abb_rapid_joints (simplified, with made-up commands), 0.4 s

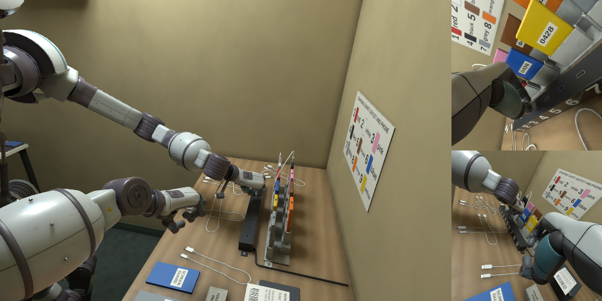R joints 53 71 -61 127 44 -36 36, 572 -205 200, 17 20 -97, 84 49 25, 9, tips 24 37 133, 26 80 135, 9 54 92. L joints 61 22 -67 82 -4 -74 45, 838 99 76, 27 47 -84, -96 16 -22, 0, tips 21 -48 153, 25 -70 156, 9 -56 78. Torso joints 542. Base. Camera 611 -797 718, 9 89 -44, 100 -10 2
T_ROB_R: MoveAbsJ [53.0,70.8,-60.6,126.6,43.7,-36.4,36.4], v10, fine, tool0;
T_ROB_R: g_MoveTo 9.3;
T_ROB_R: Set_thumb [23.9,37.0,133.4];
T_ROB_R: Set_index [26.0,79.5,135.2];
T_ROB_R: Set_middle [8.8,53.9,92.5];
T_ROB_L: MoveAbsJ [61.2,22.3,-66.9,81.8,-4.5,-73.6,45.2], v10, fine, tool0;
T_ROB_L: g_MoveTo 0.0;
T_ROB_L: Set_thumb [21.1,-48.3,152.8];
T_ROB_L: Set_index [25.3,-70.1,155.6];
T_ROB_L: Set_middle [8.7,-56.0,78.4];
Set_torso [541.9];
Set_base [0.0,0.0,0.0];

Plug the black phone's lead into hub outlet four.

T_ROB_R: MoveAbsJ [53.2,70.7,-60.6,126.6,43.8,-36.5,36.4], v10, fine, tool0;
T_ROB_R: g_MoveTo 9.7;
T_ROB_R: Set_index [25.9,79.5,135.2];
T_ROB_R: Set_middle [8.8,53.9,92.6];
T_ROB_L: MoveAbsJ [60.4,22.9,-67.1,82.0,-6.3,-71.9,46.7], v30, fine, tool0;
T_ROB_L: g_MoveTo 0.2;
T_ROB_L: Set_thumb [27.1,-69.4,144.7];
T_ROB_L: Set_index [28.6,-46.1,145.6];
T_ROB_L: Set_middle [8.7,-56.0,78.3];
Set_base [0.0,-0.1,0.0];
